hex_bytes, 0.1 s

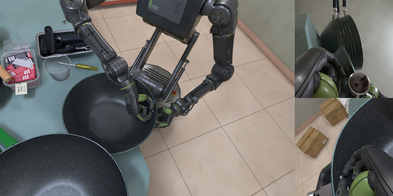R 128 669 366, 86 52 1, -21 38 -90, 1, tips 18 35 106, 19 56 108, 7 45 63, -10 43 56, -22 42 51. L 124 668 364, -87 -50 2, 5 -4 100, 0, tips 18 -35 106, 19 -56 107, 7 -44 67, -10 -41 60, -21 -40 55. Camera 750, 13 83 54, 99 -16 0

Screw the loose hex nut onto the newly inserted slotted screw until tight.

7FC8077F4800800800FFF8008008008008008008008008008008008008008008008098057F1800800800FFF80080080080080080080180080F800800800800800800
